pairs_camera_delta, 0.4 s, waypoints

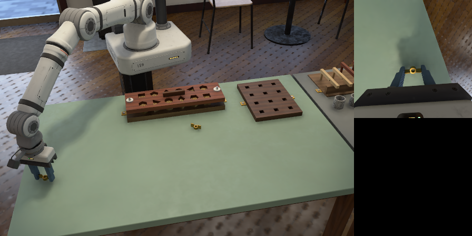R -438 193 1146, 4 78 62, -98 -10 19, 41. Base. Camera 1642, -4 -79 -62

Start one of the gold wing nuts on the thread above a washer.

position x=+22 y=-69 z=-33 rotation rx=-0.3 ry=-5.2 rz=-4.1 grip=-10 | base forward=+0 left=+0 turn_left=+0.0
